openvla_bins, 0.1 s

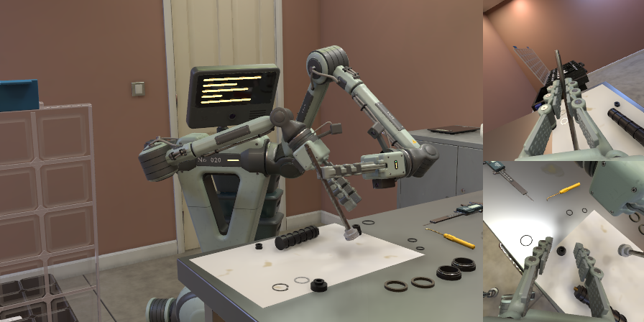R 248 87 1213, 63 77 -13, -40 18 -90, 43. L 173 23 1060, -90 9 -42, -41 6 91, 9. Camera 402, -3 -98 -19

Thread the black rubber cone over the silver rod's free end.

128 130 128 128 128 128 94 128 128 128 128 128 128 0
